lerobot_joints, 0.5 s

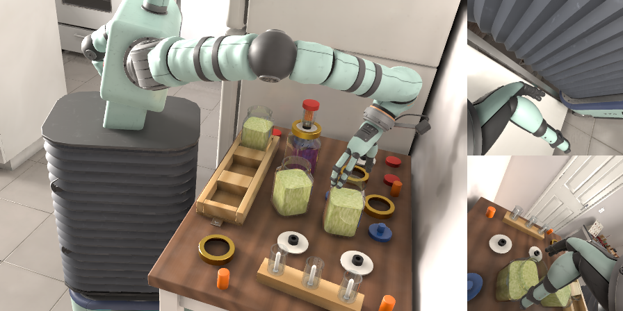R joints 118 66 -121 68 -121 137 -72, 522 -431 965, 0 0 -100, -83 -56 0, 81, tips 12 -11 103, 18 89 104, 4 89 106. L joints -44 24 -6 97 96 -40 -96, 53 285 513, 0 0 -100, -65 76 0, 81, tips 13 10 103, 18 -89 104, 3 -89 105. Torso joints 180. Base. Camera 183 -1212 1521, 9 83 -55, 100 -5 8
{"right_j1.pos": 117.5, "right_j2.pos": 66.2, "right_j3.pos": -120.9, "right_j4.pos": 68.4, "right_j5.pos": -120.8, "right_j6.pos": 137.1, "right_j7.pos": -72.2, "right_grip.pos": 100, "right_thumb_x.pos": 12.4, "right_thumb_y.pos": -11.0, "right_thumb_z.pos": 103.0, "right_index_x.pos": 17.9, "right_index_y.pos": 89.0, "right_index_z.pos": 104.3, "right_middle_x.pos": 3.9, "right_middle_y.pos": 89.3, "right_middle_z.pos": 105.6, "left_j1.pos": -43.6, "left_j2.pos": 23.7, "left_j3.pos": -5.8, "left_j4.pos": 97.5, "left_j5.pos": 95.9, "left_j6.pos": -40.0, "left_j7.pos": -95.9, "left_grip.pos": 100, "left_thumb_x.pos": 12.7, "left_thumb_y.pos": 10.3, "left_thumb_z.pos": 103.3, "left_index_x.pos": 17.8, "left_index_y.pos": -89.0, "left_index_z.pos": 104.3, "left_middle_x.pos": 3.4, "left_middle_y.pos": -89.5, "left_middle_z.pos": 105.3, "t1.pos": 180.5, "forward.pos": 0.0, "left.pos": 0.0, "turn_left.pos": 0.0}

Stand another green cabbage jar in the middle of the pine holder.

{"right_j1.pos": 113.5, "right_j2.pos": 66.3, "right_j3.pos": -118.3, "right_j4.pos": 69.5, "right_j5.pos": -119.8, "right_j6.pos": 133.6, "right_j7.pos": -67.9, "right_grip.pos": 85, "right_thumb_x.pos": 12.6, "right_thumb_y.pos": -0.3, "right_thumb_z.pos": 104.0, "right_index_x.pos": 17.8, "right_index_y.pos": 79.4, "right_index_z.pos": 105.3, "right_middle_x.pos": 3.9, "right_middle_y.pos": 79.2, "right_middle_z.pos": 104.9, "left_j1.pos": -43.6, "left_j2.pos": 23.7, "left_j3.pos": -5.7, "left_j4.pos": 97.5, "left_j5.pos": 96.0, "left_j6.pos": -40.0, "left_j7.pos": -95.9, "left_grip.pos": 100, "left_thumb_x.pos": 12.7, "left_thumb_y.pos": 10.2, "left_thumb_z.pos": 103.3, "left_index_x.pos": 17.8, "left_index_y.pos": -89.0, "left_index_z.pos": 104.3, "left_middle_x.pos": 3.4, "left_middle_y.pos": -89.4, "left_middle_z.pos": 105.3, "t1.pos": 180.5, "forward.pos": 0.0, "left.pos": 0.2, "turn_left.pos": 0.0}
